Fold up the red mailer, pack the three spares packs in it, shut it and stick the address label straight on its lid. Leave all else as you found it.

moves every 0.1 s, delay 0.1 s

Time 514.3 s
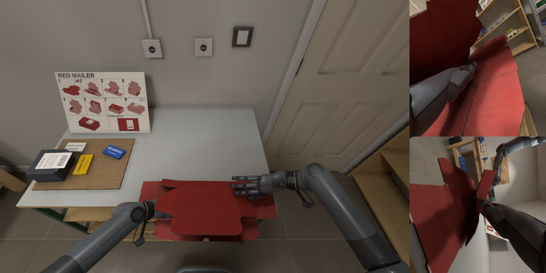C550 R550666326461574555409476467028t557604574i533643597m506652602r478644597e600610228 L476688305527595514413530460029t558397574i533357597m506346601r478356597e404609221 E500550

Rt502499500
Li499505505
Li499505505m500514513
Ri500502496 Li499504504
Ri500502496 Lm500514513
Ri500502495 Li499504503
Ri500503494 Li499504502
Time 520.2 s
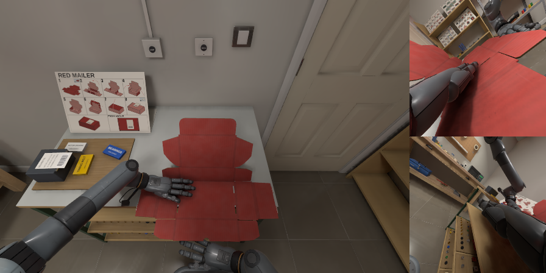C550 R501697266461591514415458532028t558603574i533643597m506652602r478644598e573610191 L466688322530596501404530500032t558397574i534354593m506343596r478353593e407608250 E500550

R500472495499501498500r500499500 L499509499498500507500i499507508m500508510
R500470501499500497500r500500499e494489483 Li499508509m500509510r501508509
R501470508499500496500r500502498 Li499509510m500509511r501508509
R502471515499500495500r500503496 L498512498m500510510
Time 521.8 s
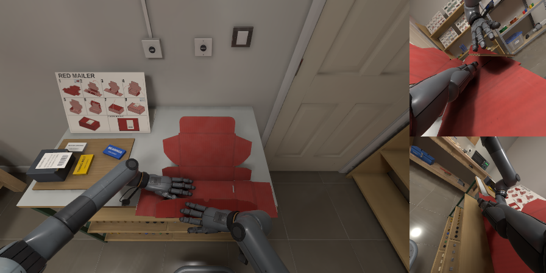C550 R503678289480598509408478533028t558603574i533643597m506652602r478647594e568616202 L466687323531595501405531499028t558397574i533358597m506347601r478357598e407608252 E500550

Rr500502495
Rr500502495
Rr500502495 Li499507507
Rr500502494 Lr501505505
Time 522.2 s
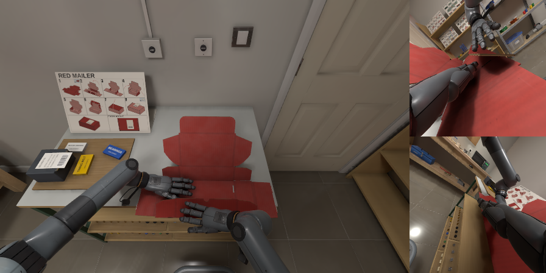C550 R503679289480597509408478532028t558603574i533643597m506652602r478648593e568616201 L467687323531595501405531499028t558397574i533358597m506347601r478357598e407608252 E500550

Rr500502494 Lr501504505
Rr500501496
R500503505497502499500r500498500 Li499507507
R501502504 Li499507507
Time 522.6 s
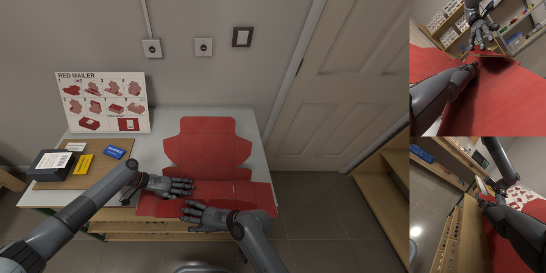C550 R503679290480598508408478533028t558603574i533643597m506652602r477651585e568616202 L467687323531595501405531499028t558397574i533358597m506347601r478356597e407608251 E500550

R501502504r500497504 Lm500513513r501504504
Rr500497505
Rr501496507
Rr501496508
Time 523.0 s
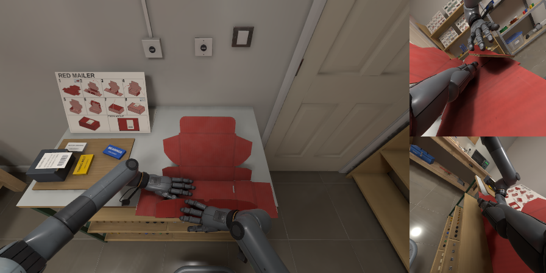C550 R503679290480598508408478533028t558603574i533643597m506652602r477650586e568616202 L467688323531595501405531499029t558397574i533358596m506346600r478356597e407608251 E500550

Rr501495508 Lm500514514
Rr501495508
Rr501494508
Rr501494509
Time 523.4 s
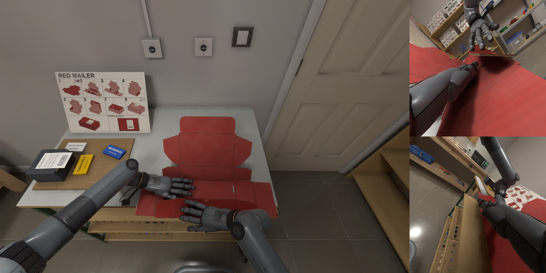C550 R503678290480598509408478533028t558603574i533643597m506652602r478649589e568616202 L467687323531595501405531499029t558397574i533358596m506346601r478356597e407608251 E500550

Rr501494509
Rr501493509
hold
Rr501493509 Li499506508
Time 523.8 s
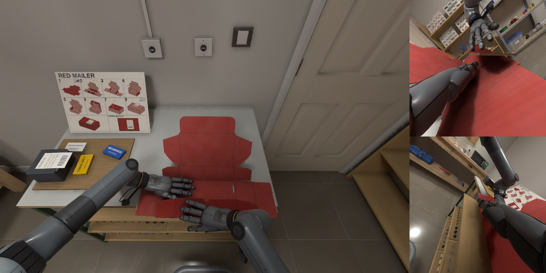C550 R503678290479597509408477533028t558603574i533643597m506652602r478648591e568616202 L467687323531595501405531499029t558397574i533358597m506346601r478356597e407608251 E500550

Rr501493510
Rr501492510
Rr501490512
Rr501490512 Li499506507
Rr501490512 Lm500515513
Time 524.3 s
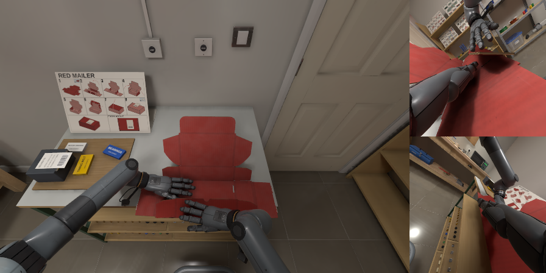C550 R503678290479597509409477533028t558603574i533643597m506652602r478647593e568616202 L466687323531595501405531499029t558397574i533357597m506346601r478356597e407608252 E500550

Li499506506
Rr501489512 Li499507507m500515514
Rr501488512 Li499505506m500516514
Li499505505m500516514
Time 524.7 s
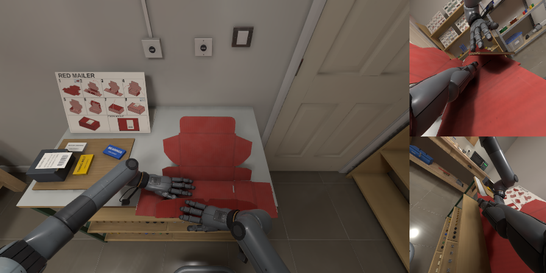C550 R503678290478597510409476533028t558603574i533643597m506652602r478646595e568616202 L467687323531595501405531499028t558397574i533358598m506347601r478356598e407608252 E500550

Rr501490510
Rr501489511 Li499505504m500516515
Rr502488512 Li499505504
Rr502487513 Li499504503r501503503
Li499504503m500515514
Rr502486513 Li499504502
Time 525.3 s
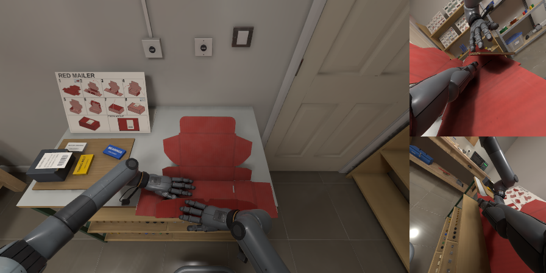C550 R503677290478597510409476533028t558603574i533643597m506652602r478646595e568616202 L467687323531595500405531499028t558397574i533358598m506347601r478357598e407608252 E500550

Li500503501r500502503
Li500502500
Rr502486513 Li499504502
Lr500502503
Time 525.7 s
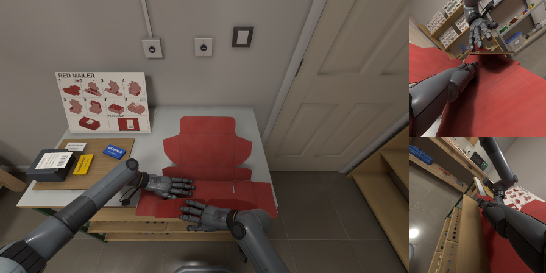C550 R503677290478597510409476533028t558603574i533643597m506652602r478645596e568616202 L467688323530595501405530499029t558397574i533358595m506346600r478355597e407608251 E500550

Rr502486513 Li499503502r500502502
Rr502486514 Li499503503m500517516r501502503
Rr502485514 Li499503504
Rr502486514 Lm500518517r501502502
Li499503505r501503503
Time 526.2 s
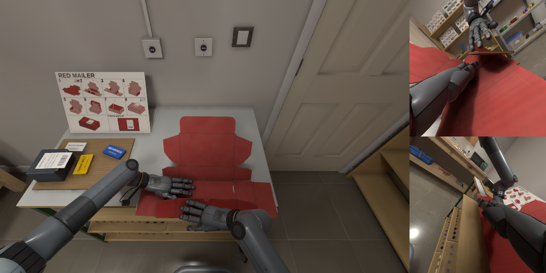C550 R503677290478597510409476533028t558603574i533643597m506652602r478644597e568616202 L467688323530595501405530499029t558397574i533358595m506346600r478355596e407608251 E500550

hold
Lm500519518r501504504
R503507499r502486513 Li499504505
R502499484497501500500 Lm500519518r501505505
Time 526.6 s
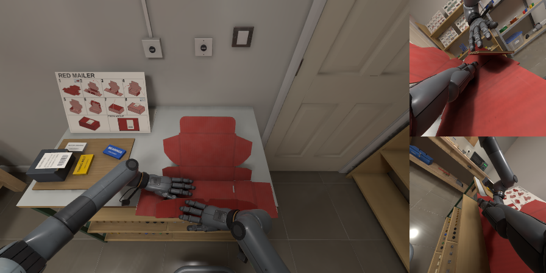C550 R503677290478597510409476533028t558603574i533643597m506652602r478644598e568616201 L467688323530595501405530499029t558397574i533357595m506346600r478355596e407608251 E500550

R502492467498501502500 Li499504505
R505493458499501502500r501490508e506477462
R511498456499501502500r501495503e510473463 Li499504506m500519517r501505505
R521500460r499507494e518471468 Lr501505505
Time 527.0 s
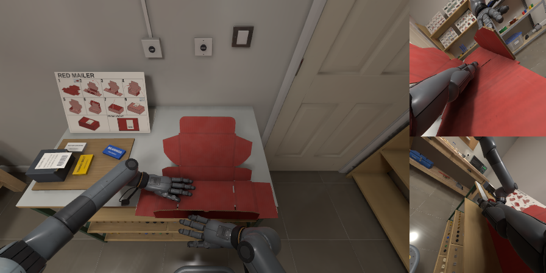C550 R505674273475596510410473534028t558603574i533643597m506652602r480629611e573606186 L466687323531595501405531500029t558397574i533357596m506346601r478356597e407608251 E500550

R530499467498500500500r499512490e525471476 Li499504504r501505506
R539498481496500501500r499511490e531477489 Li499506507m500519517r501505506
R546497495494500502500r499508492e534484501 Li499503503
R549496502494500502500e534487507 Lm500519516r501503504
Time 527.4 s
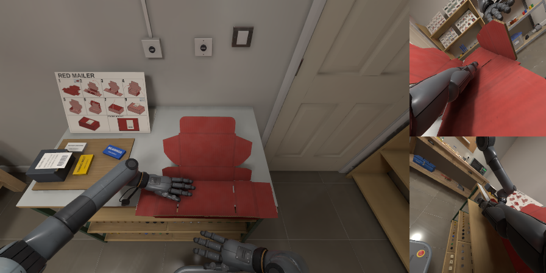C550 R522673263473596506411473536028t558603574i533643597m506652602r478642600e585596180 L467687323531595501405531500028t558397574i533358598m506347602r478357598e407608251 E500550

R549496504494500502500e530487508 Lr501503503
R550496503493500502500e526487508 Li499502502
R549496503493500502500e522488507 Lr501503503
R549497503494500502500e519490507 Li499502501r501502502
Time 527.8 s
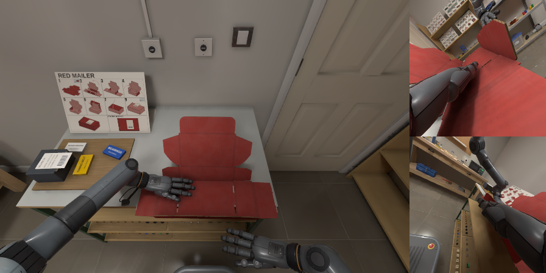C550 R543671264470595497412473539028t558603574i533643597m506652602r478644597e597590183 L467687323531595501405531500028t558397574i533358598m506348602r478357598e407608251 E500550

R549496503493500502500 Li500502501m500518516
R547495502490501503500 Li500502500
R545493502487502504500
R544491502485503504500 Li499505503m500518516
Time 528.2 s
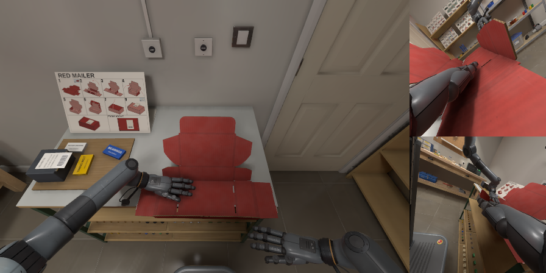C550 R564668263465593485414474544028t558603574i533643597m506652602r478644597e604587187 L467688323531595501405531500029t558397574i533357596m506347601r478356597e407608251 E500550

R540491502485503504500 Li499503501r501502503
R524495502490502503500 Li500500499
R507499502 Li499502503m500519517
hold
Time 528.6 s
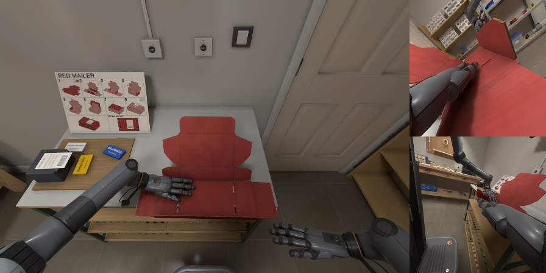C550 R575665263460588474416477550028t558603574i533643597m506652602r478644597e608586191 L466688323531595501405531500029t558397574i533357594m506346600r478355596e407608251 E500550

Lm500520518r501502503
Li499503504
Lr501502502
R500501501 Li499502502m500521518r501503503
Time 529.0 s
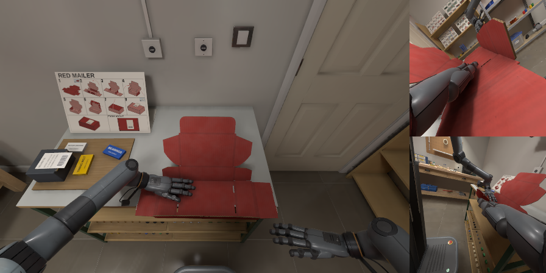C550 R575665263461588474416477550028t558603574i533643597m506652602r478644597e608586191 L466688323531595501405531499029t558397574i533357595m506346600r478355597e407608251 E500550

R500502501 Li499502503
Lm500521518r501503503
Lr501502501
Li499503504
Lm500520518r501502501
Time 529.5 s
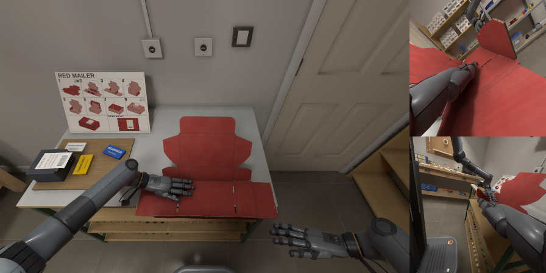C550 R575666263461588474416477550028t558603574i533643597m506652602r478644597e608586191 L467687323531595501405531500028t558397574i533357596m506347601r478356598e407608251 E500550

Rt503498501i500499502 Lr501502500
Rt517484510i499491510m500494506r500498502
Rt522456528i498479519m500480516r501490510 Lr500501499
Rt503428542i497471521m500473517r503476518 Lr500501500
Rt461412540i497473516m500465515r503470519 Lm500521519r500499498
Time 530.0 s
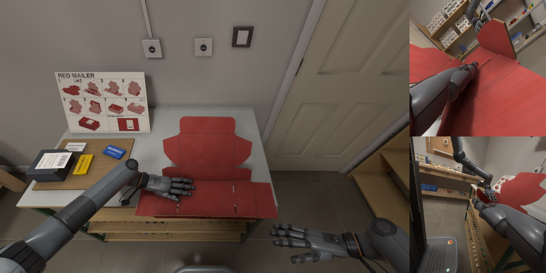C550 R575666263461588474416477550041t578576592i532628611m506639613r479638604e608586191 L466688323531595501405531500029t558397574i533357596m506346601r478356596e407608251 E500550

Rt440425521m500475508r502480511 Li499504504m500522519
Rt456456505m500484504r501486506 Lr500498498
Rt477480497m500494501 Lm500522519r500500502
Rt490493498 Li499504505r500500502
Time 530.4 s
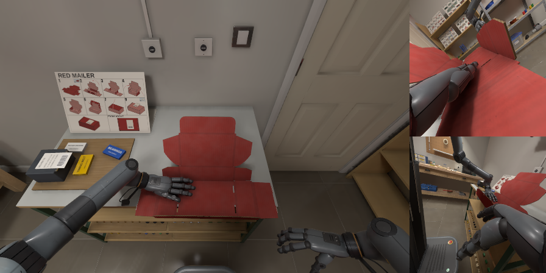C550 R575666263461588474416477550096t524492623i529607623m506608624r482610620e608586191 L466688323531595501405531500029t558397574i533357596m506346600r478354593e407608251 E500550

R497500502499502501500t494499500i500497501m500497500r500495501 Li499504505m500522519r500502504
R493499504497506504500m500497500 Li499504505m500523519r500501502
R489499506496510506500t499504501i499495501m500496500r500496500
R488499506496512506500m500496500r500497500 Lr500501501
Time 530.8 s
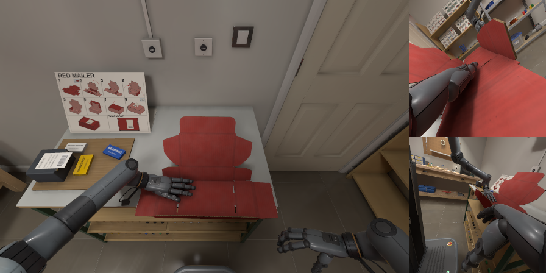C550 R572665264454585474422475557096t517490623i529603624m506604624r482604621e606588190 L466688323531595501405531500029t558397574i533357596m506347601r478355596e407608251 E500550

R487499505495512507500t500505501i500495501m500496500r500497500
R487498506495511507500t500505501m500499500r500496500
R488499506495511507500t500511502i500494502m500498501r501494500
R487499507496511507500t500503500i500496500m500496500r500498500 Lm500523519
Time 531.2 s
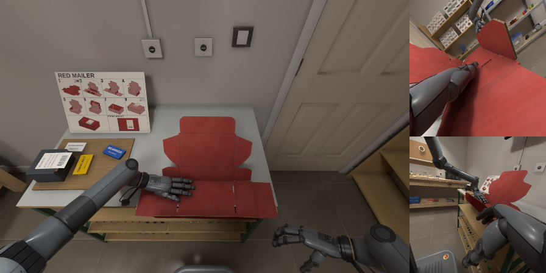C550 R567664266443579477434473570088t517495624i528598625m506601624r483599621e602590188 L467688323531595501405531500029t558397574i533357597m506347601r478355596e407608251 E500550

R487499506496511506500t500502499m500495500r500496500 Li499504504r500501501
R487498506495512506500t500500499i500499499m500496500r500496500 Li499504504
R487498505495512507500t500502500i500497500m500495500 Li499504504
R488499505495511507500t500504500i500496500m500495500r500496500 Li499504504r500502501
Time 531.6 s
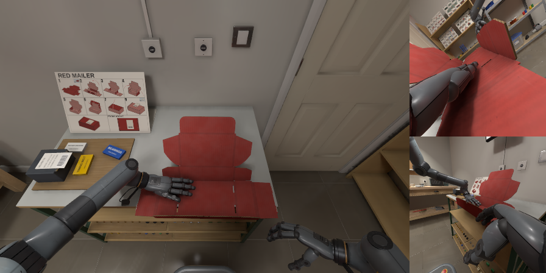C550 R561663268432571483450472582079t517500624i528594625m506596625r483594621e598591184 L467688323531595501405531500028t558397574i533357596m506347601r478355596e407608251 E500550

R488499506495511507500t500504500i500496500m500495500r500496500 Li499504504
R487499506496511507500t500503500i500496500m500495500r500496500
R486499505496511506500t500504500i500496500m500495500r500496500 Li499504505m500523519r500502502
R486499505495512506500i500496500m500495500r500495500 Lr500501502
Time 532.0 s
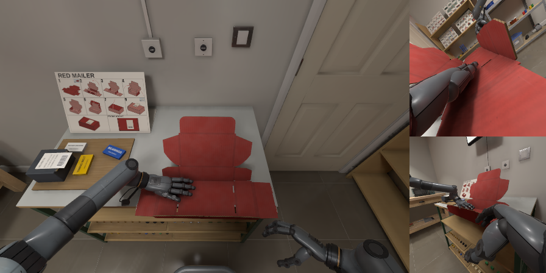C550 R554662271422562491470474592067t517505624i527588625m506588625r484589621e592592181 L467687323531595501405531500028t558397574i533358596m506347601r478356596e407608251 E500550

R487499506495511507500t500503500i500496500m500495500r500495500 Li499504505
R487500506496510507500t500503500i500496500m500495500r500495500 Li499504504r500502502
R487506509500507505500t500504500i500496500m500495500r500495500 Li499504504r500502502
R487519515508499502500i500496500m500495500r500495500 Li499504504m500523520
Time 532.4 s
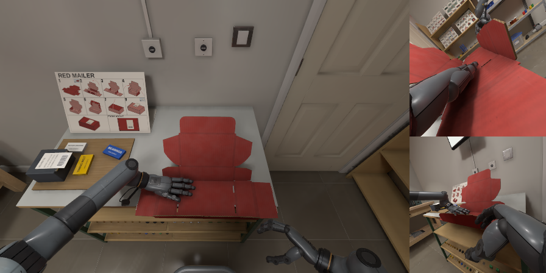C550 R549662273416554499485477596059t517508624i527584625m506583625r484583621e586594179 L467687323531595501405531500028t558397574i533358597m506347601r478356597e407608251 E500550

R488524517511494500500t500504500i500496500 Lr500500501
R493514511507496500500t500504500
Rt500504500i500498500 Lr500502503
Rt500505499i500496499m500498499 Lm500523520r500502502
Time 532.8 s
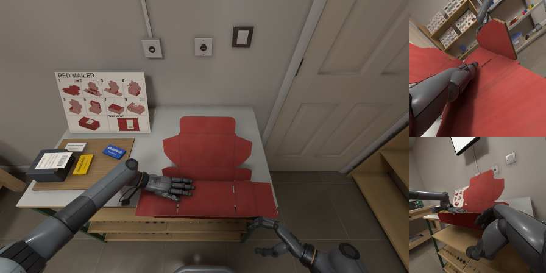C550 R545669277415553502480466592050t517513624i527580625m506579625r484580621e584602185 L466688322531595501405531500029t558397574i533357596m506347601r478355597e407608251 E500550

Rt500510499i499493499m500497499
R500501502t499500500i500501500m500501500 Lm500523519
Lm500522519
R499500508
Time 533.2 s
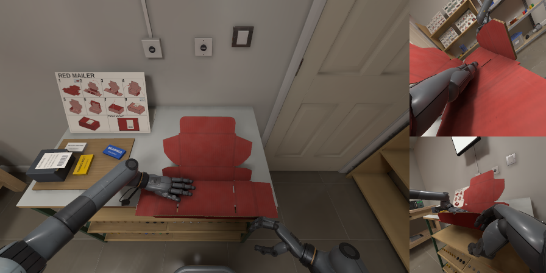C550 R545669278415553502480466592043t517518623i526577624m506578624r485579621e584602185 L467687323531595501405531500028t558397574i533358596m506347601r478356597e407608251 E500550

R499500518t500498500i500501500 Lm500523519
R498501526
R497501527
R495500525498500500500e507507516 Li499504505r500501502
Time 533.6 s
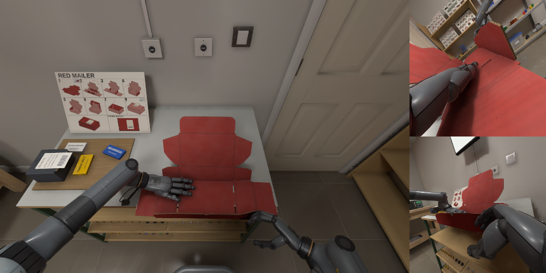C550 R544669285415553502480466592048t517515624i526579625m506579624r485579621e585606191 L467687323531595501405531500028t558397574i533358597m506347601r478356597e407608251 E500550

R492500520497502500500e506504511
R490499517496503500500 Li499503504
R489499516496502500500
R486498516493504500500 Li499503504r500501501
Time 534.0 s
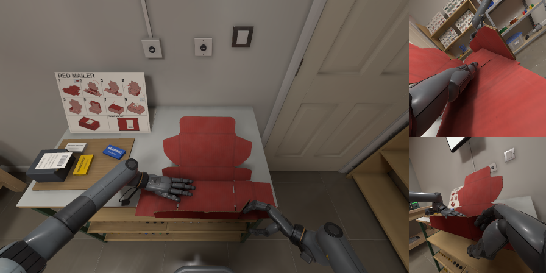C550 R541669293415553501483470594046t517515624i526576624m506579624r485579621e587607196 L466687323531595501405531500028t558397574i533357597m506347601r478356597e407608251 E500550

R480497514488508500500t500501500i500502501r500499500
R475496511485509499500t500502500i500501501r500497500 Li499505505r500501500
R473496507484510499500t501507500i500496500m500498500r500495500 Li499507507r500501500
R477495504488508500500t501515498i499491499m500495499 Li499506506m500523518r500501501
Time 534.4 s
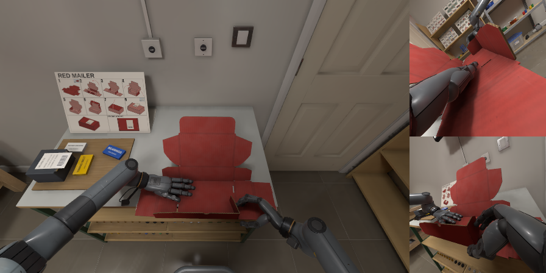C550 R533667298416554501493488599045t517516624i526576625m506579624r485577621e591606196 L467687323531595501405531500028t558397574i533357597m506347601r478356597e407608251 E500550

R486497501493505501500t502524494i499486497m500492498r500495500 Li499502502r500501502
R491499500496503500500t502519496i499490498m500494499r500495500 Li499503502r500502502
R492499500498502500500i500493499 Li499503503m500523519r500501501
R493499501498502500500t502512497i499491498m500494500r501494500 Li499503503m500523519
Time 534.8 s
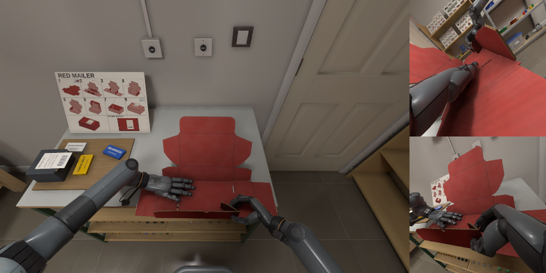C550 R527666298415553501500498600020t517532621i525565623m506572623r485571621e589605195 L467687323531595501405531500028t558397574i533358596m506347601r478356597e407608251 E500550

R492499501497502500500t502514496i499490497m500493499r501494500 Li499504504
R493499500t502514496i499491498m500493499r501494500 Li499503504m500524519
R494500499t502513496i499493498m500495499r500495500 Li499503504m500524520
R494500498i499493498
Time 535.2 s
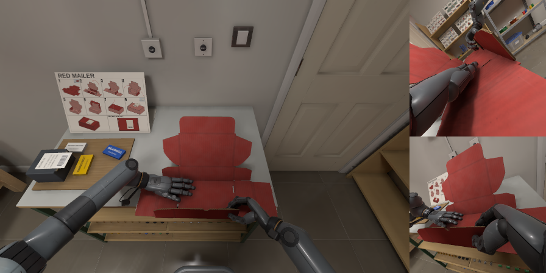C550 R525666297416554502502500600006t517538620i525559622m506563622r486564621e587606193 L466687323531595501405531500028t558397574i533357596m506347601r478356597e407608251 E500550

R493501498i499491498m500497500r500497500 Li499503504r500502502
R493501498t502515495i499489497m500497500 Li499503504
R493501498t503516494i499488496m500496499r500497500
R493501498t503516495i499488496m500497500r500497500 Li499504504
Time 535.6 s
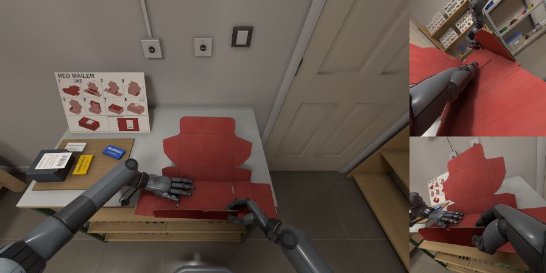C550 R524665296416553502503500600004t516539620i525558623m506560622r486561621e587605192 L466687323531595501405531500028t558397574i533357597m506347601r478356597e407608251 E500550

Rt502512496i499490497
Rt502509497i499492498m500500501
Rt501505499i500494499m500502501 Li499503502m500523519
Rt501502500i500496499m500503501 Li499502502
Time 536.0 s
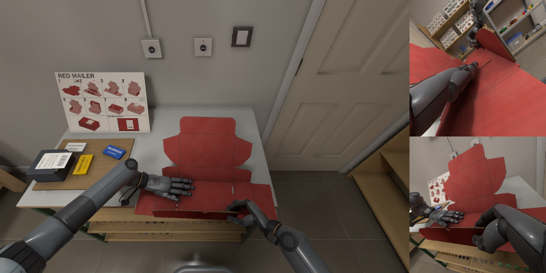C550 R524665295416553502503500600003t516539621i525558623m506558622r486558621e586605192 L466687323531595501405531500028t558397574i533358597m506348602r478356597e407608251 E500550

Rt501499501i500498500m500503501
Rt501498501i500499500m500503501 Li499503504m500522519
Rt501498500i500501500 Li499503503
R500502502t500500499m500501500 Li499503503
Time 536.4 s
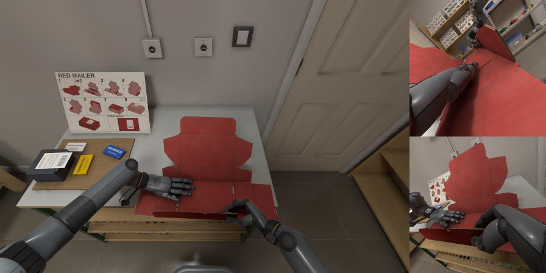C550 R523665295415553502502500600009t516534623i524558624m506562624r486558621e586605192 L467688323531595501405531500028t558397574i533357596m506347601r478356597e407608251 E500550

R502501504m500499500 Li499503503
R504501505m500500499r500502500 Li499503504
R505501505t500501500i500501500 Li499504505m500523520
R505501506t500501500i500501500m500502500r500503500 Li499503504
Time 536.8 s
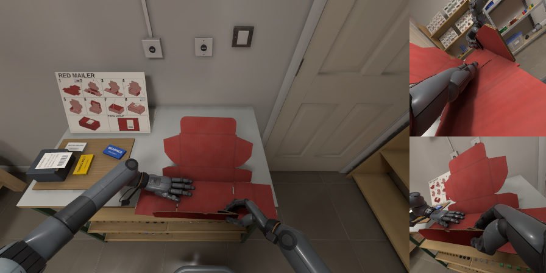C550 R524666296415553502502500600012t516532622i525560624m506562623r486559621e587605193 L467688323531595501405531500029t558397574i533357596m506347601r478356597e407608251 E500550

R505501506 Li499503504
R507501505t500495500i501508500m500507501r499509500 Li499503504
R511500504t500493500i501510500r499509500 Li499503503m500522519
R514500504t500493500m500506501r499508500 Li499502503
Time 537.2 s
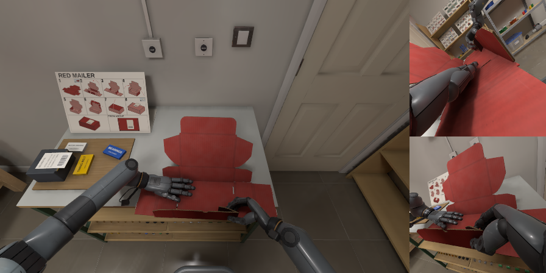C550 R527666298416553502502500600022t517527623i525565624m506567624r486565621e589605194 L467688323531595501405531500029t558397574i533357596m506347601r478356597e407608251 E500550

R515501503t500493500i500505501m500505501r500505500 Li499502502
R524501502t500492500i500504501m500506501r500505500 Li499503503
R539500500t500489499i501507500m500508500r499508500 Li499502502r500501503
R535500500t500493500m500505500 Li499504504m500522518
